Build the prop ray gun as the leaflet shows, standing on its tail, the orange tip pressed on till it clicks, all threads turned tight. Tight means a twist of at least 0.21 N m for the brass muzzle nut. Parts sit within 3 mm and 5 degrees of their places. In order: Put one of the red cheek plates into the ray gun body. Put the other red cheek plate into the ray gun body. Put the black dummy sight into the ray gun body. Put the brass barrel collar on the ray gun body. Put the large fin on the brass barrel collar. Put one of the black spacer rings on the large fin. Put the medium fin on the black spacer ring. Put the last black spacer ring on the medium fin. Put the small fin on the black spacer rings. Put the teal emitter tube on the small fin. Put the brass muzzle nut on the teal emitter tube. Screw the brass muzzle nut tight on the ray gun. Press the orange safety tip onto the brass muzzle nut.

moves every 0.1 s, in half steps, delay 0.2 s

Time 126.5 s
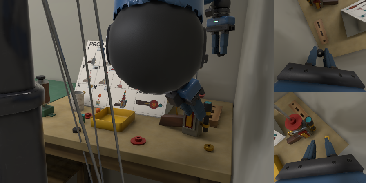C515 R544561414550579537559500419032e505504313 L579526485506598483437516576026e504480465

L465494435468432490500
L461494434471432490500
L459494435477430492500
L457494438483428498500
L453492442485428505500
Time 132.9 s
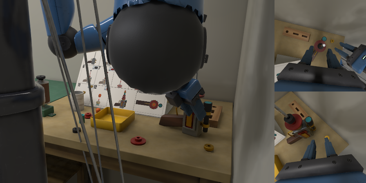C515 R544561414550579537559500419032e505504313 L542535442542590487470500405047e447514438

L421514574500478503500
L424512576500474503500
L426516576500472503500
L426526576503470503500
L429534576503468503500
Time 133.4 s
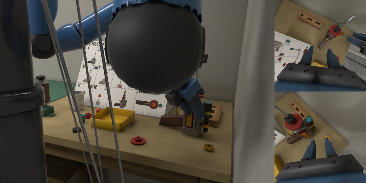C515 R543561414550579537559500419032e505504313 L521536461542590495490499401047e431515433

L432538573500468503500
L441536560500474503500
L458526543503480503500
L476516526501488501500
hold
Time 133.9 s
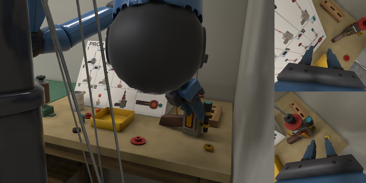C515 R544561414550579537559500419032e505504313 L504545479540591506516499401047e424513423

L497502503501498501500
hold
hold
B497500498
B488502494
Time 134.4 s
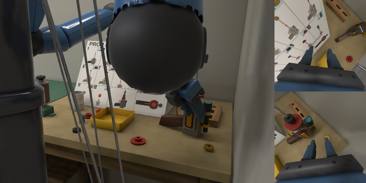C515 R544561414550579537559500419032e505504313 L502547482540591508520500402047e424512422

B475504489
B462505483
B452506479
B444508476
R494496495 L494496495 B440509473
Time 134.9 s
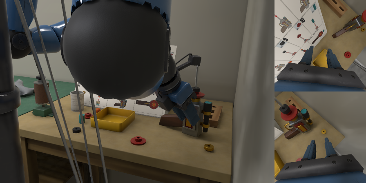C515 R535561404551579534556500417032e494504306 L496547474539592506516500401047e417512417

B440509473
B444509474
B449508477
B457506481
B468504486
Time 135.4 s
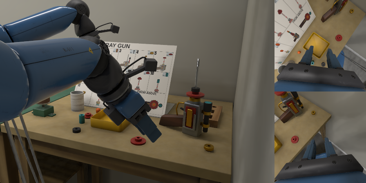C515 R508561378554579530547500412032e459504286 L476546451541591503506501400047e393512404

B481503491
hold
hold
hold
hold
